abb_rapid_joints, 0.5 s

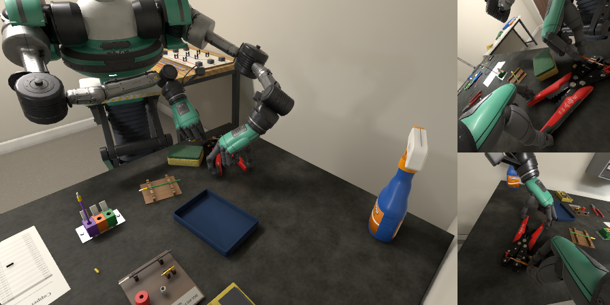R joints 74 2 -98 110 23 -91 126, 346 187 24, 3 38 -93, 99 -16 -3, 0, tips 16 39 124, 16 54 126, 7 44 66, -10 42 59, -22 41 53. L joints 63 44 -55 75 102 -85 -85, 519 201 19, 1 -3 -100, 27 96 -2, 85, tips 23 5 124, 24 -95 125, 6 -94 125, -10 -41 61, -21 -39 55. Torso joints 224. Base. Camera 1059 -67 457, -76 36 -54, 43 90 0
T_ROB_R: MoveAbsJ [74.0,2.0,-98.2,109.5,23.4,-90.7,126.0], vmax, fine, tool0;
T_ROB_R: g_MoveTo 0.0;
T_ROB_R: Set_thumb [15.5,38.7,124.2];
T_ROB_R: Set_index [16.5,53.8,126.3];
T_ROB_R: Set_middle [6.6,43.8,65.9];
T_ROB_R: Set_ring [-10.2,41.5,58.6];
T_ROB_R: Set_little [-21.6,40.8,53.0];
T_ROB_L: MoveAbsJ [62.6,44.0,-55.2,74.9,101.9,-85.3,-84.8], vmax, fine, tool0;
T_ROB_L: g_MoveTo 84.9;
T_ROB_L: Set_thumb [22.8,5.4,123.7];
T_ROB_L: Set_index [24.0,-94.7,125.1];
T_ROB_L: Set_middle [6.1,-94.3,124.7];
T_ROB_L: Set_ring [-9.5,-40.6,61.4];
T_ROB_L: Set_little [-21.2,-39.4,55.4];
Set_torso [223.6];
Set_base [0.0,0.0,0.0];

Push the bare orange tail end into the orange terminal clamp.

T_ROB_R: MoveAbsJ [73.9,2.1,-98.1,109.7,23.5,-90.5,125.8], vmax, fine, tool0;
T_ROB_R: g_MoveTo 0.4;
T_ROB_R: Set_thumb [15.5,45.0,121.9];
T_ROB_R: Set_index [17.1,48.4,123.3];
T_ROB_R: Set_middle [6.6,43.8,65.8];
T_ROB_R: Set_ring [-10.4,41.7,58.4];
T_ROB_R: Set_little [-21.2,40.7,52.9];
T_ROB_L: MoveAbsJ [61.9,45.0,-54.6,75.6,101.8,-83.9,-83.0], vmax, fine, tool0;
T_ROB_L: g_MoveTo 96.0;
T_ROB_L: Set_thumb [20.2,11.7,123.2];
T_ROB_L: Set_index [23.5,-103.6,124.8];
T_ROB_L: Set_middle [5.7,-102.6,124.6];
T_ROB_L: Set_ring [-9.5,-40.6,63.4];
T_ROB_L: Set_little [-20.8,-39.6,57.8];
Set_base [0.1,-0.1,0.0];
